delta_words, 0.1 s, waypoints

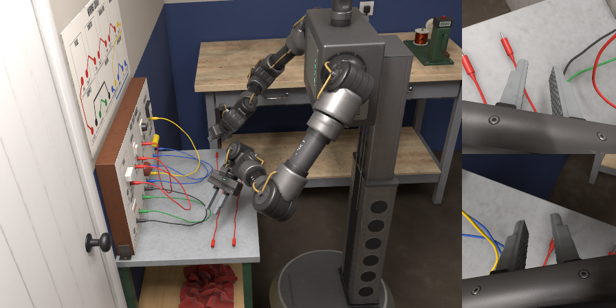R -123 1030 1721, -45 71 54, 81 7 59, 27. L -114 1028 1251, -49 73 -47, -77 -11 63, 27. Base. Camera 1128, -3 54 84, 100 5 0

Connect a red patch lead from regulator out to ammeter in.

R right 10 down 28 near 1 tipaway 1 cw 6 tipright 2 L right 2 down 22 near 48 tipnear 3 ccw 7 tipright 2 B500500500
